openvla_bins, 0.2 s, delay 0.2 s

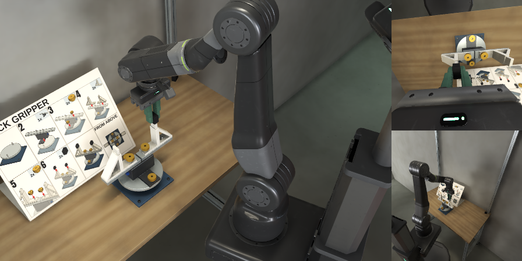R -126 -42 1298, -1 70 71, -70 51 -51, 17. Base. Camera 1131, 0 -70 -71

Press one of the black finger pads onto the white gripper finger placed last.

128 132 133 128 128 128 0 128 128 128
